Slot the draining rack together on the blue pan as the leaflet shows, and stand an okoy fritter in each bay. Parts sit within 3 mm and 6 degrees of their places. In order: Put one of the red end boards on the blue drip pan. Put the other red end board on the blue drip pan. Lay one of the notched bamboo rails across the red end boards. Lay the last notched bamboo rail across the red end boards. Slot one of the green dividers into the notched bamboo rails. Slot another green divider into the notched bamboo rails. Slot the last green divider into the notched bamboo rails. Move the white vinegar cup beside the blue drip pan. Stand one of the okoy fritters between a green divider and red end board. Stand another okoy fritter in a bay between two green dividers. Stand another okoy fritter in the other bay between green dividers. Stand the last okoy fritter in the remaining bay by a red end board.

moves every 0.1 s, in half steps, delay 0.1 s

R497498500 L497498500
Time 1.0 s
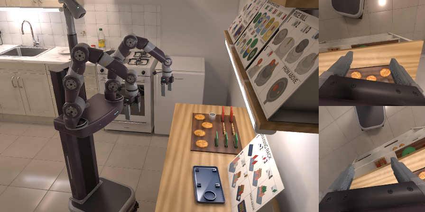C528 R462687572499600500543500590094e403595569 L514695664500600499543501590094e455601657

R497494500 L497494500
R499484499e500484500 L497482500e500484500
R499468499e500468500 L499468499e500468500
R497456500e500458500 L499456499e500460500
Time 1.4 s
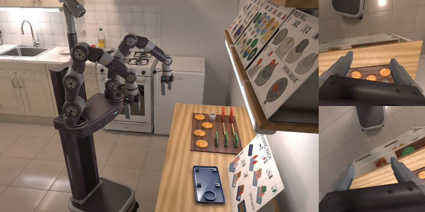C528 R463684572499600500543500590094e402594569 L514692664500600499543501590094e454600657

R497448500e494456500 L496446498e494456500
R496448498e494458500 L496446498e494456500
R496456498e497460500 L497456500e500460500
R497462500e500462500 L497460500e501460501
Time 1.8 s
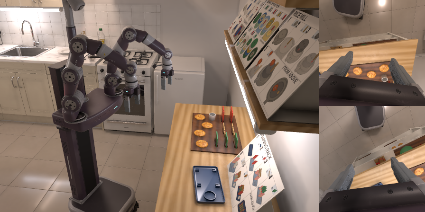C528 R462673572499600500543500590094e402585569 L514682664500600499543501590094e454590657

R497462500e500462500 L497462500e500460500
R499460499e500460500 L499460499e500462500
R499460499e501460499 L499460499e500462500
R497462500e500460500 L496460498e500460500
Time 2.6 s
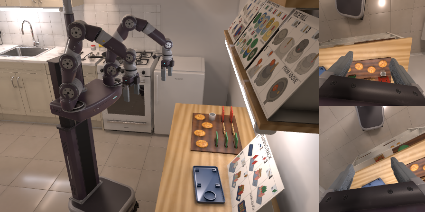C528 R462658572499600500543500590094e402567569 L514666664500600499543501590094e454573657

hold
hold
hold
hold
B501501497
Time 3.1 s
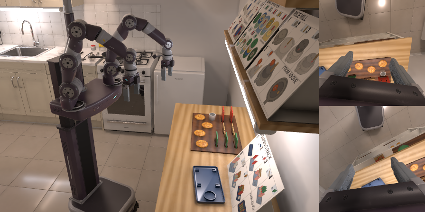C528 R462658572499600500543500590094e403567569 L514666664500600499543501590094e455572657

B503503490
L499498499 B505506481
B508509472
B511512464
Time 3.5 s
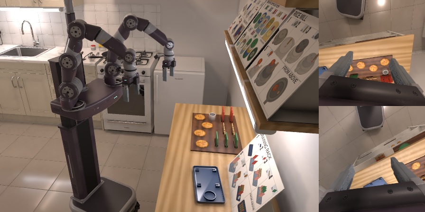C528 R462658570499600500547500588094e403567569 L518666660500600499547501588094e457572656

B513514456
B515516448
B517518441
B519520435
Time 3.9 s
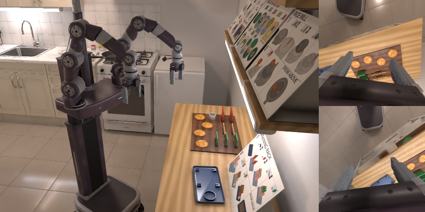C528 R463658563499600500559500580094e404567571 L531666644500600499559501581094e470572649

B521522430
B522523426
B523523423
B524524421
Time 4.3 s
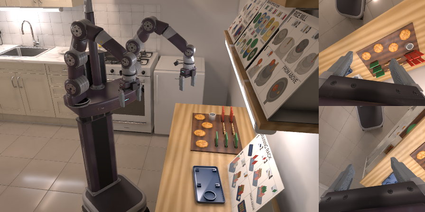C528 R463658552499600500575500566094e406567573 L546666616499600499575501566094e487572636

B525525420
B525525419
B524524420
B523523423
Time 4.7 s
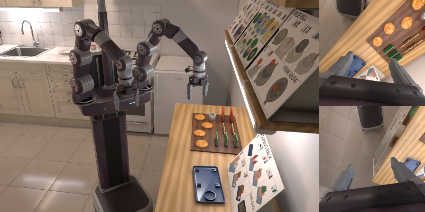C528 R459658540499600501589500545094e409567574 L556666582499600499589501545094e503572615

B522522426
B521521430
B519520435
B517519441
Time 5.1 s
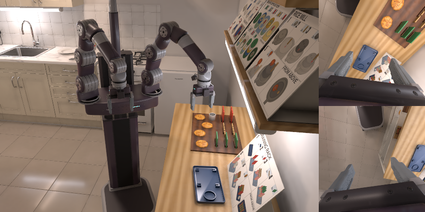C528 R453658530500600501597500524094e412567575 L556666550499600500597501524094e513572593

B516517447
B514514455
B511512463
B508509471
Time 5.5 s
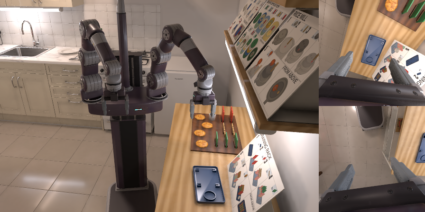C528 R448658524500600501600500509094e414567575 L553666528499600500600501509094e517572577

B505506480
B503503489
hold
hold
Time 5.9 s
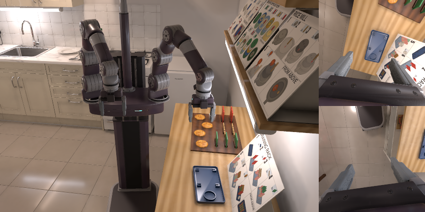C528 R446658523500600501600500504094e415567575 L551666520499600500600501504094e517572570

hold
hold
L504502510500494500460
L506506522499488499460
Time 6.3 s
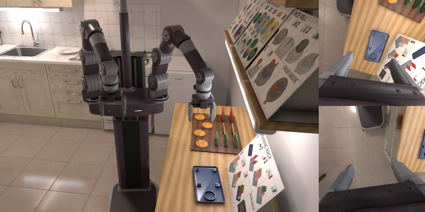C528 R446658523500600501600500504094e415567574 L551666521499600500600501504094e517572570

L512510537500480497460
L520516552500472497476
L524518559500468497500
L525520561500466494500
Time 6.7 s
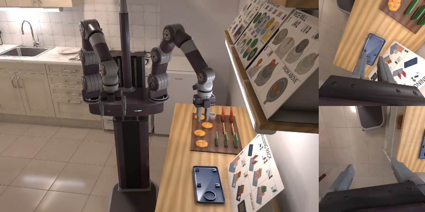C528 R446658523500600501600500504094e415567574 L555670529500600499598500522030e518572573

L527522562500464494500
L525522564502464496500
L525520564502464496500
L525520564500464494500
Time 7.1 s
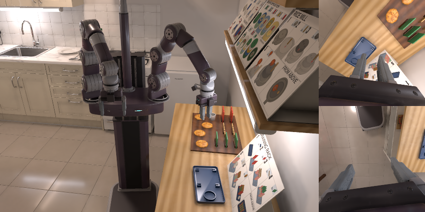C528 R446658523500600501600500504094e415567574 L562675543503600500588497547030e520571577

L525520564500466494500
L525520564502466496500
L527522562502464496500
L527522562500464494500
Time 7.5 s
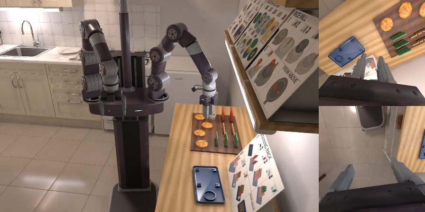C528 R446658523500600501600500504094e415567574 L568680556506600501572495569030e522572581

L527520562500464494500
L525520564502464496500
L525520564503464494500
L525520564503464494500
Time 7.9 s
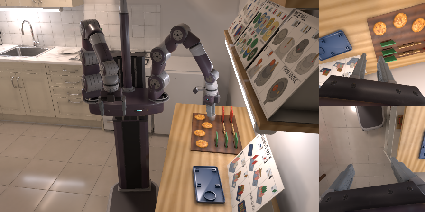C528 R446658523500600501600500504094e415567574 L574685570508600503550493586030e527574584

L527522562500464494500
L527520562500464494500
L525520564502464496500
L525520564503464494500
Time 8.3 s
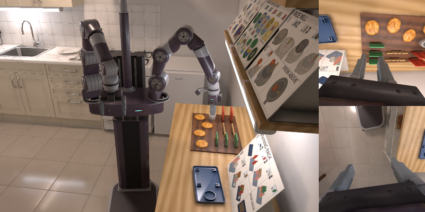C528 R446658523500600501600500504094e415567574 L580690582509599505528492596030e533576588

L527520562503464494500
L527520562500464494500
L525520564500464494500
L525520564503464494500
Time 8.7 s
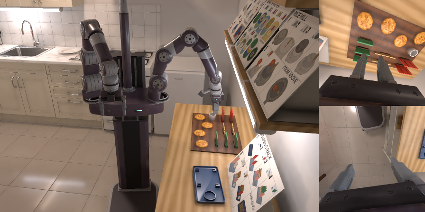C528 R446658523500600501600500504094e415567574 L587695597510599508497492600030e540580593

L527520562503464494500
L528520564502464496500
L526520565502466496500
L525520564500466494500
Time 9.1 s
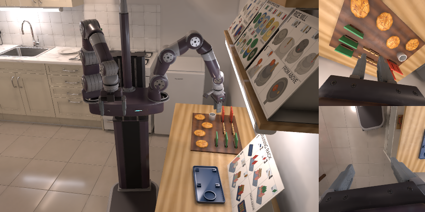C528 R446658523500600501600500504094e415567574 L592700609510599511473492596030e546585600

L527520562502464493500
L527520562503464494500
L527520562502464496500
L525520564502464496500
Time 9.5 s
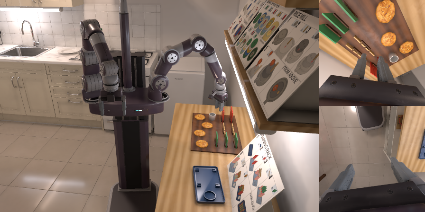C528 R446658523500600501600500504094e415567574 L598705623510598514448493585030e552592606

L525520564502464496500
L527520562502464493500
L527520562502464493500
L527520562502464496500
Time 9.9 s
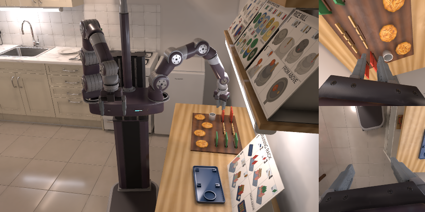C528 R446658523500600501600500504094e415567574 L605711638508598517424495565030e557599614

L527520562502464496500
L527520562503464494500
L525520561502464496500
L527518562500464494500
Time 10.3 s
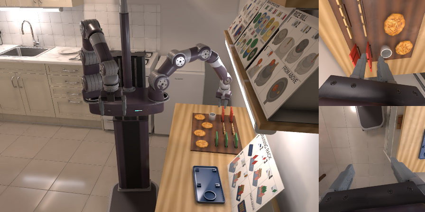C528 R446658523500600501600500504094e415567575 L611716652505598519409497542030e562608621

L524518559502466493500
L521518553503470494500
L516512539502478496500
L511506525500486497500
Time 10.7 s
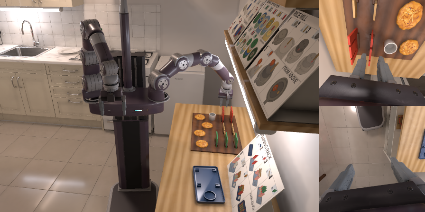C528 R446658523500600501600500504094e415567575 L616721664503598520402499519030e565619628

L505502512501492499500
hold
hold
hold
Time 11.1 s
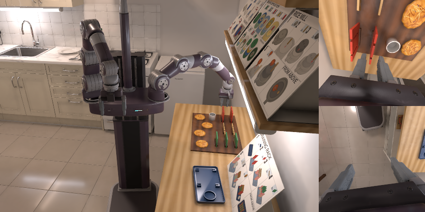C528 R446658523500600501600500504094e415567575 L618721667503598520401500514030e566623630

hold
hold
L497496497
hold
hold
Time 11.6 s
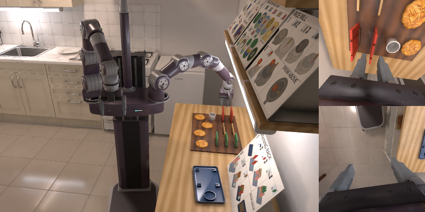C528 R446658523500600501600500504094e415567575 L617721666503598521401500514030e566622629

hold
L499502499
L500510497
L499522496
L499532496499502499500
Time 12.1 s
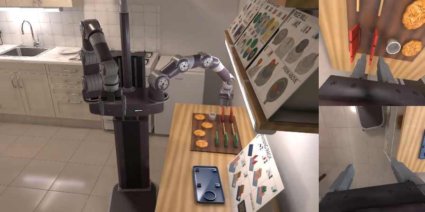C528 R446658523500600501600500504094e415567575 L618723666503598521401500514030e566623629

L499534496
L497534497
L499524499
L497514497
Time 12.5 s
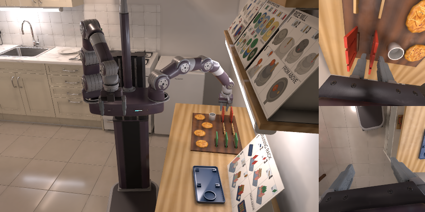C528 R446658523500600501600500504094e415567575 L617731666503598520401500514030e567629630

L497506497
hold
hold
L499496499500500500470
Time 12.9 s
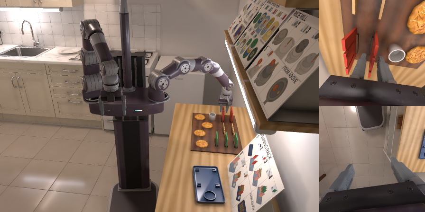C528 R446658523500600501600500504094e415567575 L617733665503598520401500514030e568631630

hold
hold
hold
hold
